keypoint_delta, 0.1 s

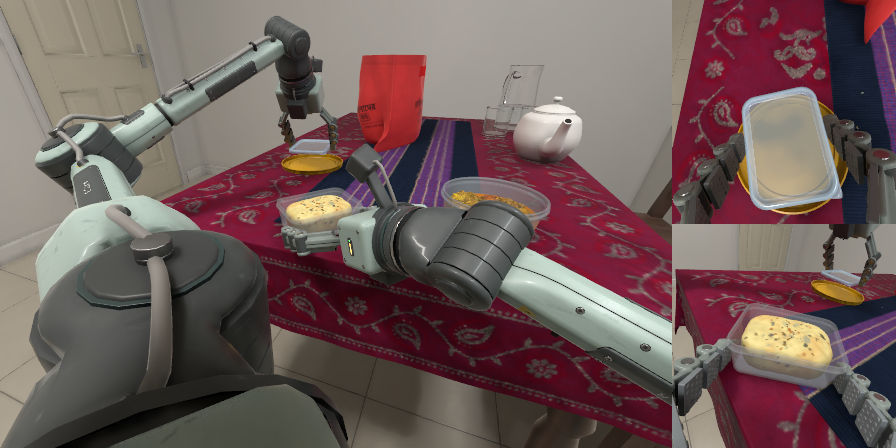R -14 205 377, -47 34 81, 86 0 50, 106. L -56 169 712, 10 82 56, 99 0 -16, 86. Camera 223, 0 48 88, 100 0 0

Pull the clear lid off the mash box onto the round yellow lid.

R500500500504500502496501498 L501500500494501502503500500
